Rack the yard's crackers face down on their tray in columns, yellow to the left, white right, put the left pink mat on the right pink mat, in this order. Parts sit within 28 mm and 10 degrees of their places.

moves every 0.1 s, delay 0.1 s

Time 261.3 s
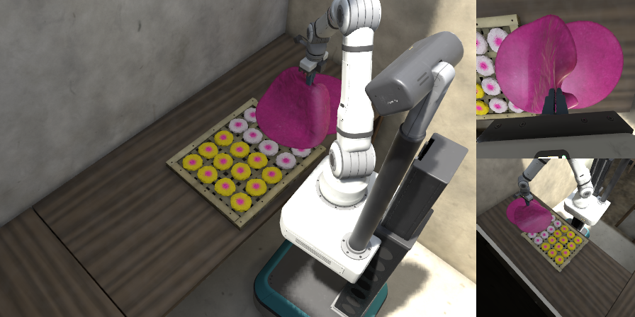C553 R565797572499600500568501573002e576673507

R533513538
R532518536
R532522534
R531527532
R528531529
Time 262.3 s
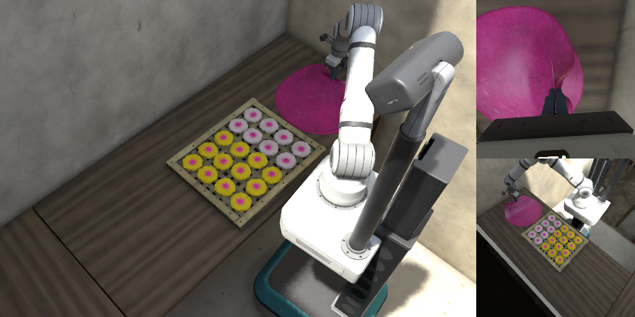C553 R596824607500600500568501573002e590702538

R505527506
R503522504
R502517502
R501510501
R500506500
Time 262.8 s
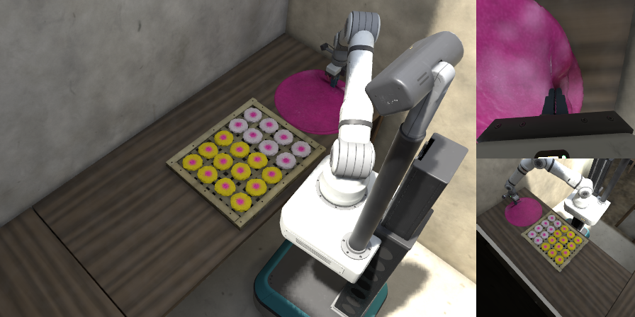C553 R598837610500600500568500573002e592712544

hold
hold
R500500500
hold
hold
hold
R500500500
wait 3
R500500500500500500540
R500500500500500500540
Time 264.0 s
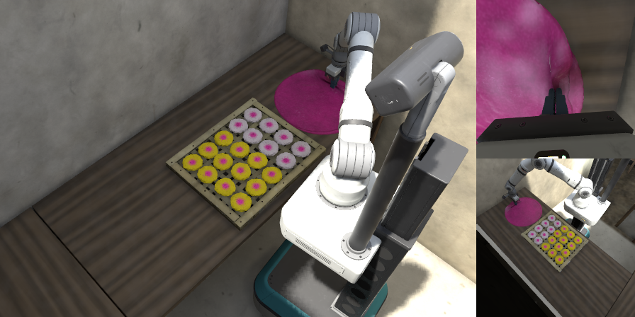C553 R598838610500600500568500573002e592712544

R500500500500500500540
R500500500500500500540
R500500500500500500535
hold
hold
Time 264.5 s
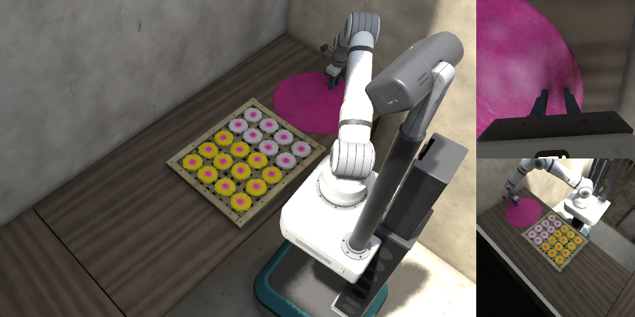C553 R598838610500600500568500573035e592712544

hold
hold
R500498499
R499493498
R499481498
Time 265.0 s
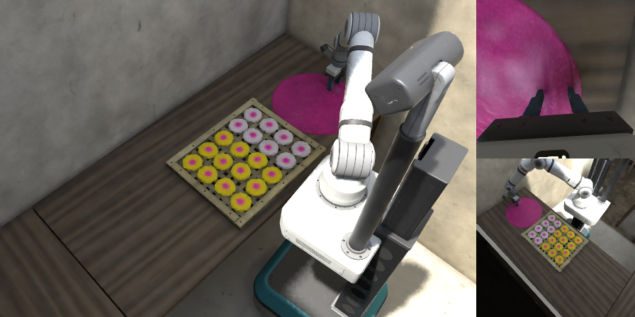C553 R598838610500600500568500573048e592712544

R499470496
R500460492
R499456487500500500540
R498455482
R497458477
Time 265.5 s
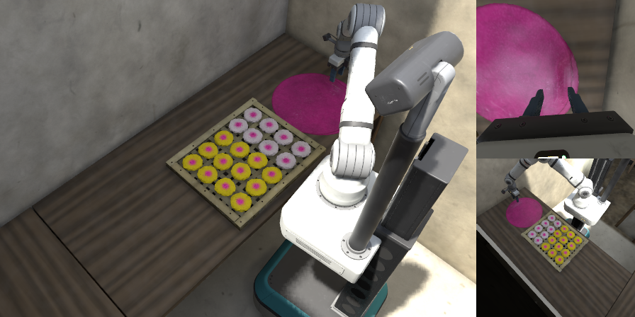C553 R598819606500600501568500573048e591700537

R497462473
R497467473
R497476479
R498486486
R499495493
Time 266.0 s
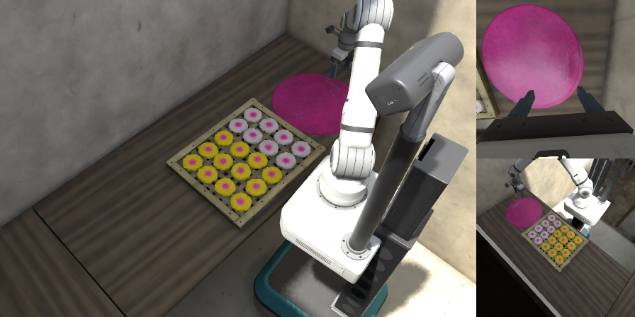C553 R597802594500600501568499573088e589684522

hold
R500500500
hold
hold
hold
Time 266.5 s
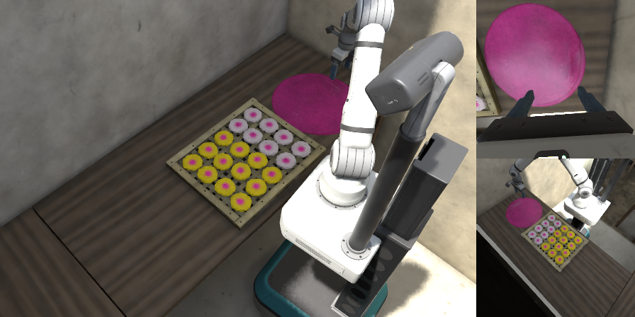C553 R596801592500600500568500573088e589682520

hold
hold
hold
hold
hold
